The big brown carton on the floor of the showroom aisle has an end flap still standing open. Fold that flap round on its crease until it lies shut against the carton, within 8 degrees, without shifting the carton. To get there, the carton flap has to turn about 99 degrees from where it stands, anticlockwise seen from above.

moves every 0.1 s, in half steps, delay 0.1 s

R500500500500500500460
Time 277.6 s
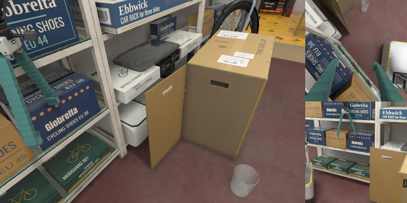C538 R395614370500600500514500401190e411424274

R514502503500498500460
R539504509502492499460
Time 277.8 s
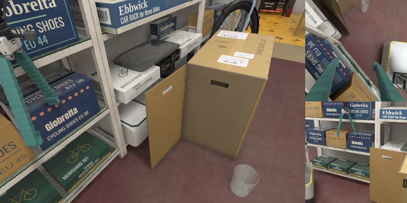C538 R396614370500600500514500401190e411424274

R566506518502488499500
R583508526503484498460
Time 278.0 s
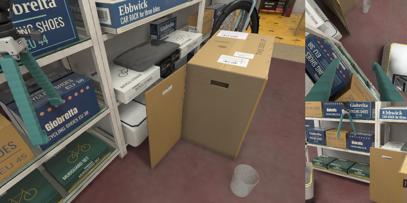C538 R401615371500600500518500402180e413424275

R595512534504478495460
R603512539504476495460
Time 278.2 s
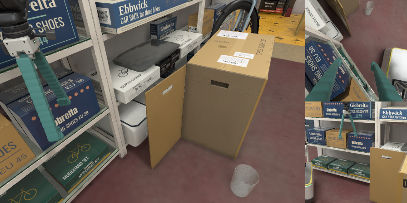C538 R407616373500600501522501402167e417424277

R604512545504476495460
R604514552506476494460
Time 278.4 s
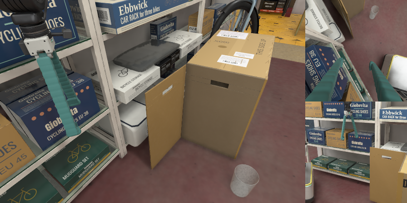C538 R421617379500600502533502406144e421426279

R596516562506476491460
R590516571505476492460
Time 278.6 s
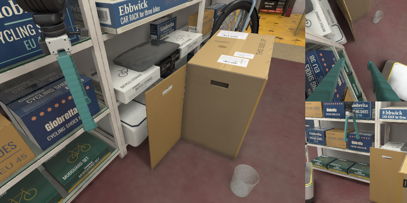C538 R431619385501600504541503409126e426428283

R580516585505476492460
R569518594505476492460
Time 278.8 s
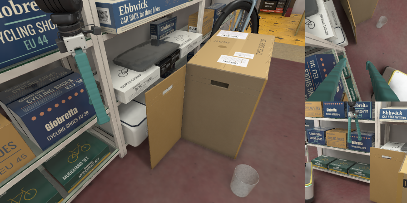C538 R440621393502600505549503413108e430431288

R560518599506476491460
R555518602507476493460
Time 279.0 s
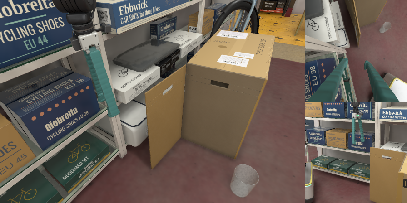C538 R447623403503600506557503418090e434436295

R553520602507476493460
R551522603506476491460
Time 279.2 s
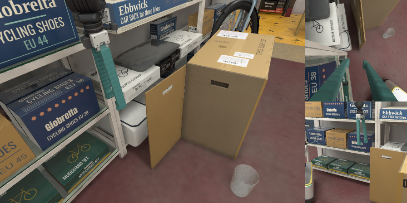C538 R453625414504600507564503423072e436441301

R553526602506474491460
R558530598507474493460
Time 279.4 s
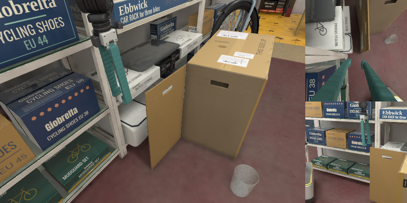C538 R458627424506599509571502429054e439447308

R566536589507476493460
R571544578507478493460
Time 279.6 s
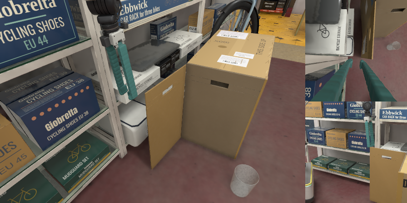C538 R464630434506599510577502436036e441454315

R566550563507482493500
R556552547506484494500
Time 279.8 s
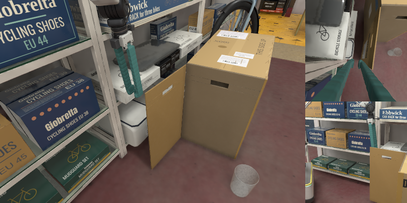C538 R472635442507599512582501442018e445460321

R538544530506488494500
R523534518505492497500
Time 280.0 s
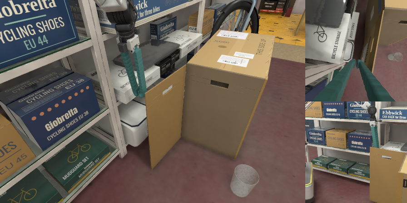C538 R477641447508599513585500447000e449466326

R511516510
hold
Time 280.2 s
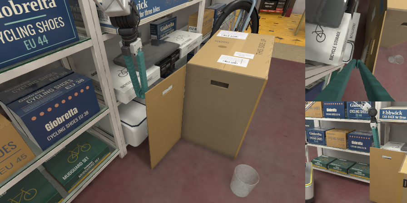C538 R479644448508599514586500449000e450469328

hold
hold
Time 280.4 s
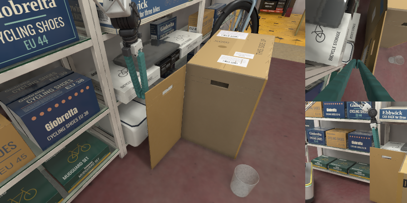C538 R479644449508599515586500449000e450469328

hold
R509500487
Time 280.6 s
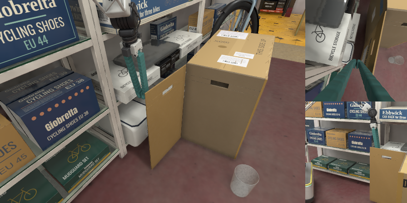C538 R479644449508599515586500449000e450469328

R518500477
R530498465502500499500
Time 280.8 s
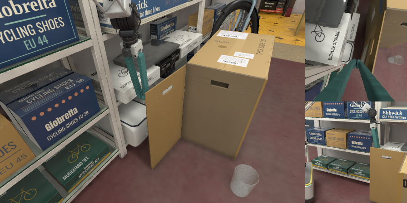C538 R480645447509598515586500449000e451468327

R539498457
R552496448
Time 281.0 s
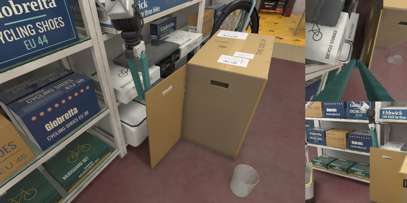C538 R484645443509598516586500449000e452466325

R564500440
R579500434499500498500
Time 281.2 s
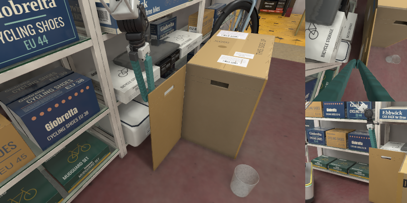C538 R490645438509598516586501449000e455463322

R589498434501500497500
R596500439
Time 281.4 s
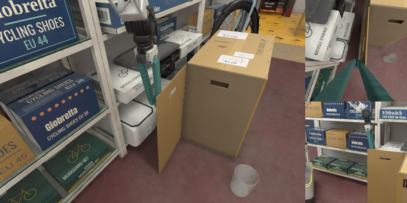C538 R498645431509598517586500449000e460461318

R602498447501500497500
R604500455
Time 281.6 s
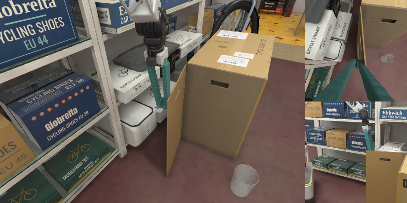C538 R509645425510598517586501449000e465458314

R608498465501500497500
R612500472
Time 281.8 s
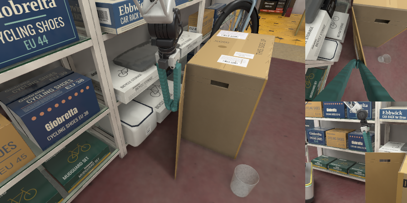C538 R517644422510598518586501449000e471458312

R612500479501500497500
R613500488
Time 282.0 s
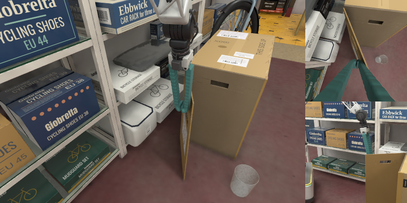C538 R532645418510598518586501450000e478459310

R614500497502502496500
R615500506
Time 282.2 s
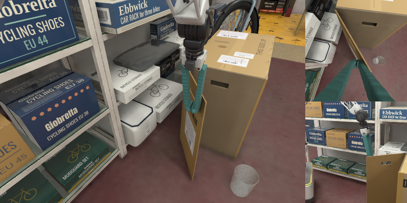C538 R544644418510598519586501450000e484461309

R613500514502500496500
R614498523502500496500
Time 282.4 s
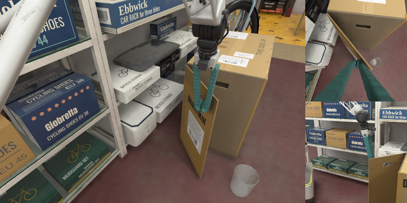C538 R556645419510598519586501449000e491464309

R611500529
R607500539504500495500
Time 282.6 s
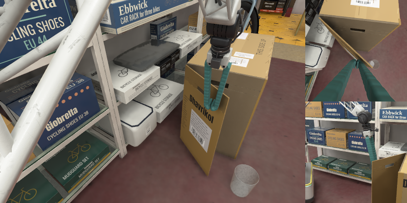C538 R568644421510598519586501449000e498469310

R603502546
R599500556504502495500
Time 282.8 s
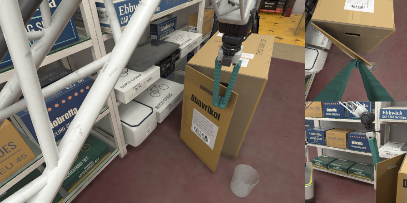C538 R579645426511597520586501450000e504476312

R595500561504502495500
R583500561
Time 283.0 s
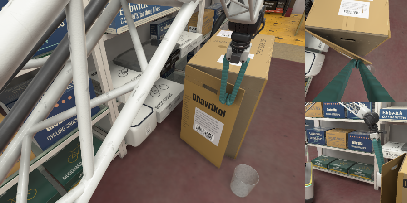C538 R589645432511597520586501449000e509484315

R571500559506500494500
R555500553
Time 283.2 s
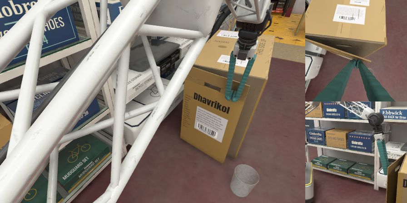C538 R597645438511597520586500449000e514494318

R542498544
R531500535
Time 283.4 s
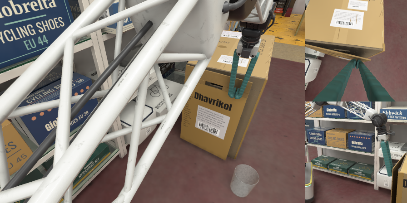C538 R602645444512597521586500449000e517502321

R522500527
R513498518
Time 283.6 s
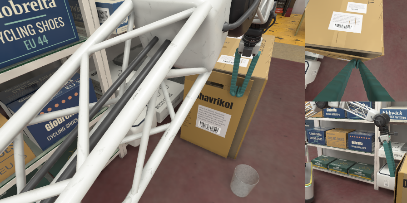C538 R605645447513597521586500449000e519508323

R509498511
hold
